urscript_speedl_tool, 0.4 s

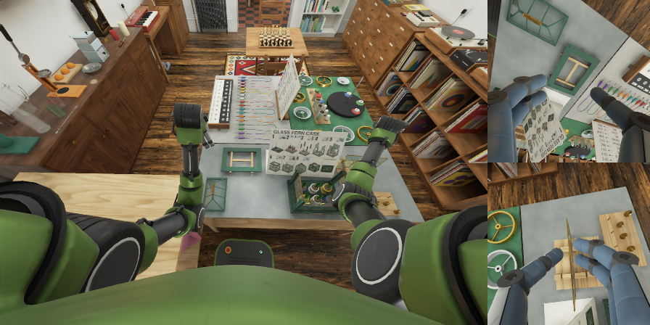R 705 657 496, 60 79 -7, -12 0 -99, 13, tips 0 -16 145, 12 14 146, -12 15 147. L -163 565 458, 13 98 12, -38 -6 92, 55, tips 0 36 145, 12 -36 147, -12 -36 146. Base. Camera 950, 0 86 51, 100 0 0

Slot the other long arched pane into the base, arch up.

speedl(in_tool([-0.054, 0.001, 0.072, 0.00, 0.00, 0.00]), a=5) # right
rq_move(229) # right
set_thumb([0.000, 0.000, 0.000]) # right
set_index([0.000, 0.000, 0.000]) # right
set_middle([0.000, 0.000, 0.000]) # right
speedl(in_tool([0.017, -0.007, 0.088, 0.00, 0.00, 0.00]), a=5) # left
rq_move(143) # left
set_thumb([0.000, 0.000, 0.000]) # left
set_index([0.000, 0.000, 0.000]) # left
set_middle([0.000, 0.000, 0.000]) # left
set_base([0.000, 0.000, 0.000])
